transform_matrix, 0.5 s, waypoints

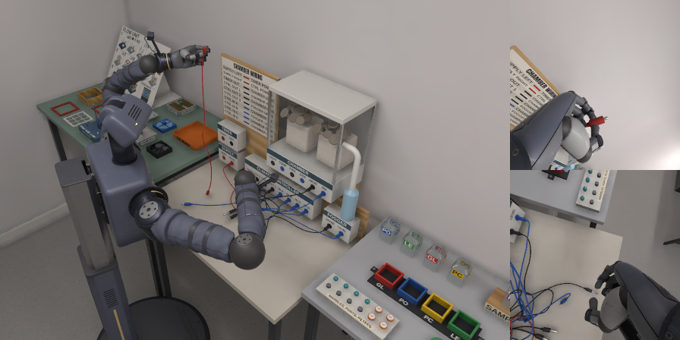R 414 -201 1030, 18 60 -78, 0 -79 -61, 9, tips 18 30 106, 18 64 108, 7 43 74, -10 40 66, -22 39 60. L 438 192 1500, 50 -85 17, -86 -51 0, 0, tips 18 -36 105, 19 -57 107, 6 -45 63, -10 -43 56, -22 -42 51. Base. Camera -143 -1208 2133, 39 69 -61, 88 -48 1
right matrix: 0.984 0.000 0.177 0.414 -0.108 -0.791 0.602 -0.201 0.140 -0.612 -0.778 1.030; gripper: 0.009; thumb: 0.018 0.030 0.106; index: 0.018 0.064 0.108; middle: 0.007 0.043 0.074; ring: -0.010 0.040 0.066; little: -0.022 0.039 0.060
left matrix: -0.086 -0.861 0.500 0.438 0.147 -0.508 -0.849 0.192 0.985 0.001 0.171 1.500; gripper: 0.000; thumb: 0.018 -0.036 0.105; index: 0.019 -0.057 0.107; middle: 0.006 -0.045 0.063; ring: -0.010 -0.043 0.056; little: -0.022 -0.042 0.051
base: 0.000 0.000 0.000

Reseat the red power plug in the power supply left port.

right matrix: 0.984 0.001 0.178 0.414 -0.108 -0.792 0.601 -0.201 0.142 -0.610 -0.779 1.030; thumb: 0.017 0.030 0.106; index: 0.018 0.063 0.108; middle: 0.007 0.044 0.073; little: -0.021 0.040 0.058
left matrix: -0.070 -0.856 0.512 0.463 0.131 -0.517 -0.846 0.140 0.989 0.008 0.148 1.497; thumb: 0.022 -0.060 0.090; index: 0.025 -0.033 0.088
